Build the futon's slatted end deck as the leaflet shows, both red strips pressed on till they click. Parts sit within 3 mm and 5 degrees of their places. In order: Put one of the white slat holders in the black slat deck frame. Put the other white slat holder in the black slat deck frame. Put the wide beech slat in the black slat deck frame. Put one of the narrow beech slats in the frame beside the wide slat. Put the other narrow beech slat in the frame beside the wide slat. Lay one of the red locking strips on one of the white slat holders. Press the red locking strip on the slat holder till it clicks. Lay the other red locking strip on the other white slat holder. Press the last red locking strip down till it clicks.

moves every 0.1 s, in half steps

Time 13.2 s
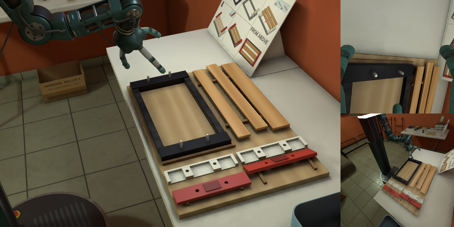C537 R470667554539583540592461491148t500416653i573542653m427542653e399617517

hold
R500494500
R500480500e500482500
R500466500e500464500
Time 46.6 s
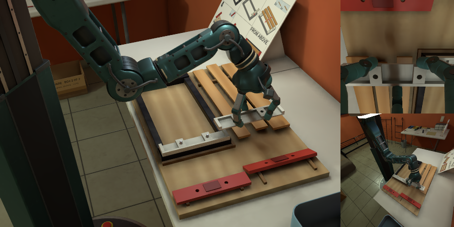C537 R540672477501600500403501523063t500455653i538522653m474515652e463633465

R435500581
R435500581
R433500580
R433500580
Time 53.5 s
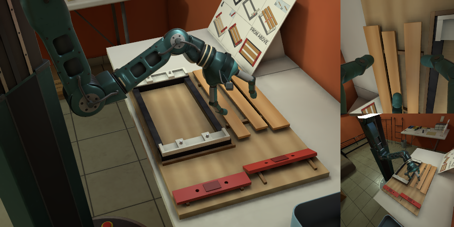C537 R536669489541590513412535533087t500448653i545526653m455526652e438640461

R571500423493506494500
R573500423491506494500
R570498425491506494500
R565498430491506494500
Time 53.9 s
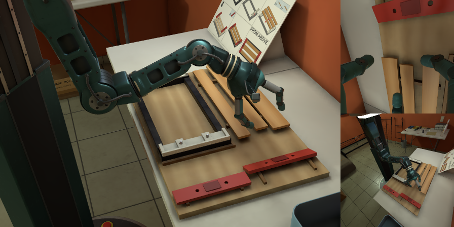C537 R551669473545589506415540535087t500448653i545526653m455526652e446638461

R554500441493504494500
R542500455495504495500
R523500475
hold
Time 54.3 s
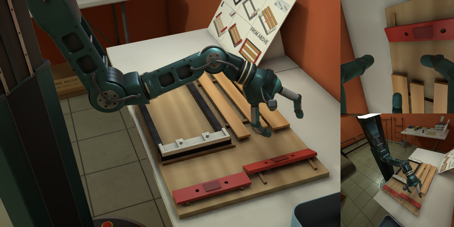C537 R559669465547588503417543535087t500448653i545526653m455526652e453637460

hold
hold
R500500500
R500500500500500502500
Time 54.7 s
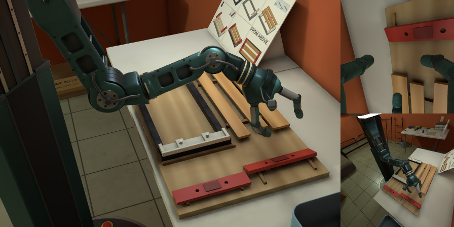C537 R559669465547588503417543535087t500448653i545526653m455526652e453637460

R500506500500500510500
R502516500499500520500
R504524501499500531500
R504530501499500539500
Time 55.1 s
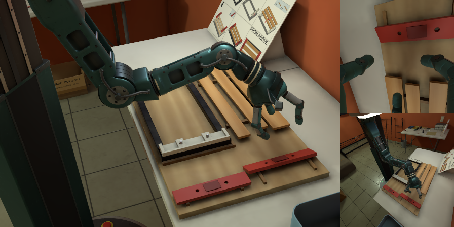C537 R559673465532595502411529535087t500448653i545526653m455526652e459634461

R506534500498500543500
R506538500497500545500
R502544500499500537500
R500546500498500524500
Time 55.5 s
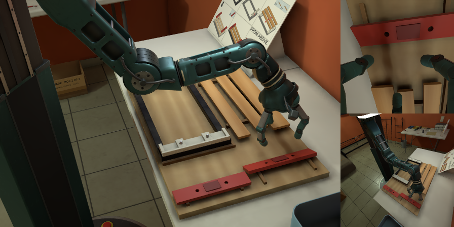C537 R559682465503600500406503535087t500448653i545526653m455526652e474627463

R500540500499500512500
R500530502
R498516501
R499504504
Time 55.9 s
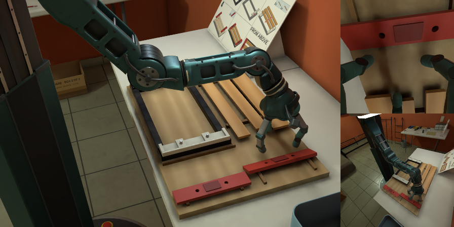C537 R559687465500600500406500535087t500448653i545526653m455526652e477625463

R503500505
R505500503
R512500503
R517500504
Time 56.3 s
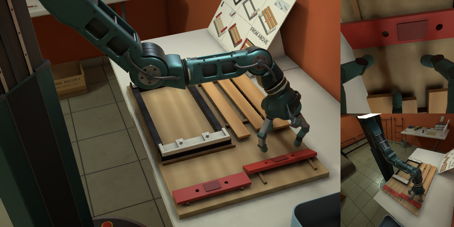C537 R560687466500600500406500535087t500448653i545526653m455526652e478624463

R519498505
R517498504
R510496502
R501490502
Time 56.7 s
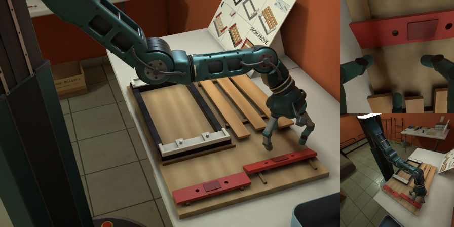C537 R563687467500600500406500535087t500448653i545526653m455526652e482621464

R498466501
R497442505500498498500
R493426527504490493500
R489424553505482489500
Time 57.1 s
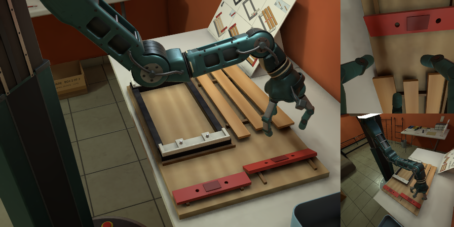C537 R562674471504600502405503530087t500448653i545526653m455526652e479623464

R485446579506474483500
R480476596509468480500
R480494606508464475500
R479498608507464473500
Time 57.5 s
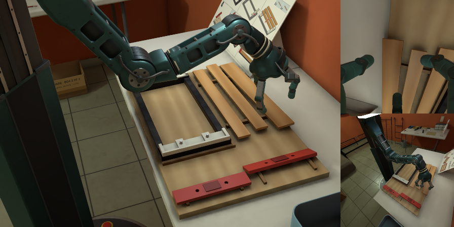C537 R558669492519598509402518507087t500448653i545526653m455526652e470628468

R479502608505464472500
R480502606505464472500
R480502604503466472500
R481502600503468472500
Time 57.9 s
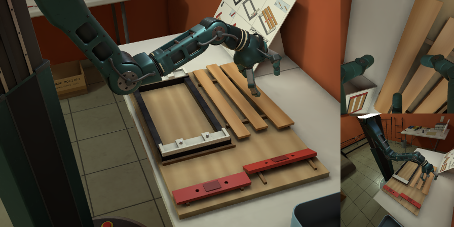C537 R554669515535592518409538483087t500448653i545526653m455526652e461632472

R483502586502474476500
R486502565500480482500
R493500535500488490500
hold
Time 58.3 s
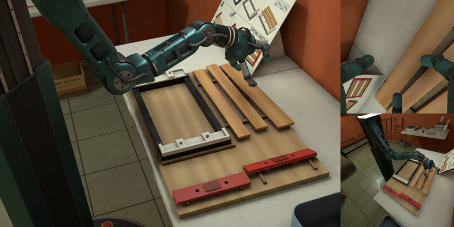C537 R552669527542587524417548472087t500448653i545526653m455526652e457633474

hold
hold
hold
R502510500493500511500
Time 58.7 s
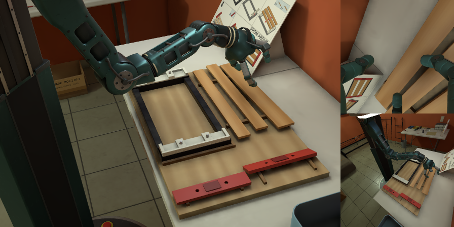C537 R552669526542588523416547472087t500448653i545526653m455526652e457633474

R502522500486500523500
R506532501481500536500
R506540501477500544500
R506544501476500546500
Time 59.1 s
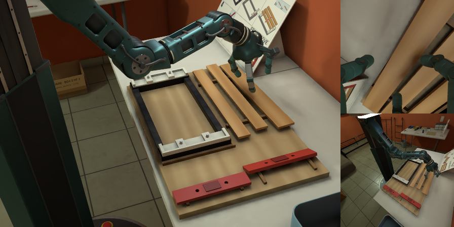C537 R552677526516598509407518467087t500448653i545526653m455526652e468627480

R504546501478500540500
R500540500485500525500
R498534500493500511500
R506522501
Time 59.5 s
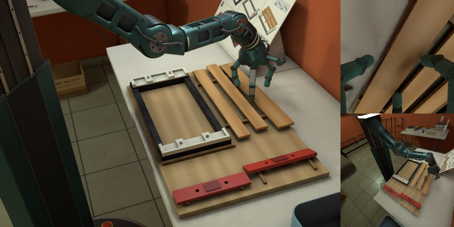C537 R552685526500600500406500466087t500448653i545526653m455526652e479616487

R515508506
R512502503
R500504498
R495512497
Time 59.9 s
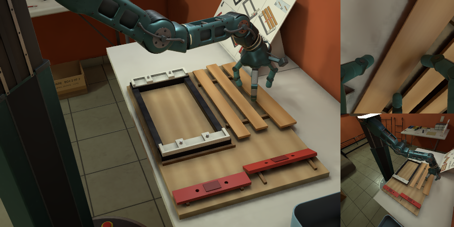C537 R554686527500600500406500466088t500448653i545526653m455526652e481614488

R496518499
R498512500
hold
hold
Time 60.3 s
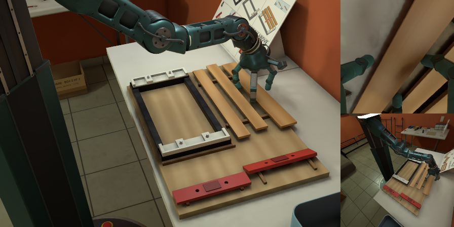C537 R553688527500600500406500466088t500448653i545526653m455526652e481614488

Rt500511500
Rt500515500
Rt500513499
hold
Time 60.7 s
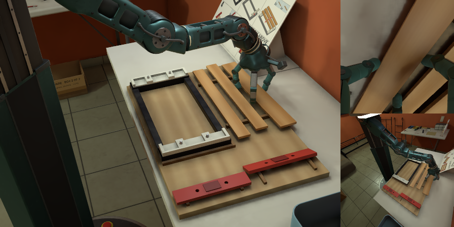C537 R553688527500600500406500466080t500460653i546526653m455526652e481614488

Rt500508498
Rt500511498
R500500500t500514497
Rt500515496m501500500
Rt500516496i498499500m502499500
Rt500517495
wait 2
R500482500
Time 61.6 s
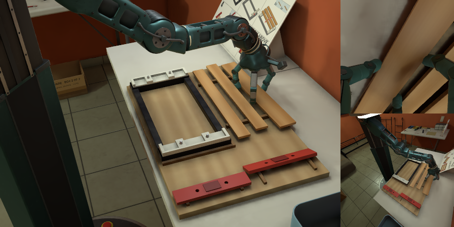C537 R553688527500600500406500466080t500462653i546527653m454527652e481614488

R500462500
R500442500
R498434500
R500454500
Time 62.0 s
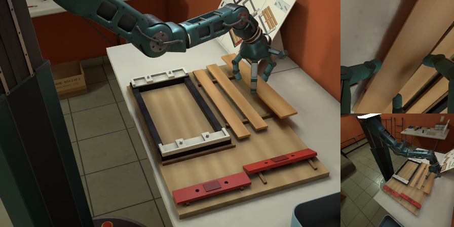C537 R553677527501600500406501466080t500462653i547527653m454527652e480616487

R500482500
hold
hold
R477500494
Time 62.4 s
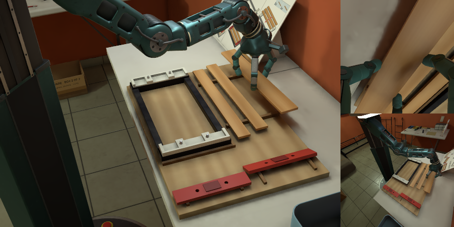C537 R553675527500600500406500466080t500462653i547527653m454527652e480616487

R450500486500502500500
R421500476
R406498472500502500500
R396500472
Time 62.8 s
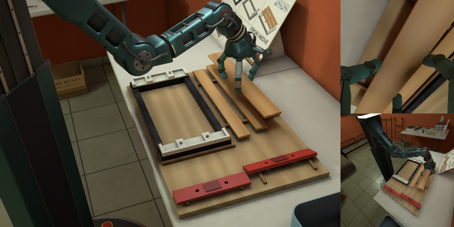C537 R539675522501600500406501467080t500462653i547527653m454527652e466627481

R394500470500504502500
R392500469
R392500469500502502500
R392500469500502502500
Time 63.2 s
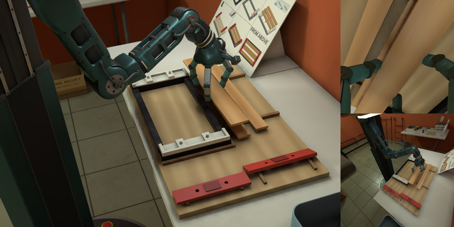C537 R516675515501600500405501469080t500462653i547527653m454527652e448636472

R392502471
R400504473500502502500
R412510474500502502500
R437520480500502500500
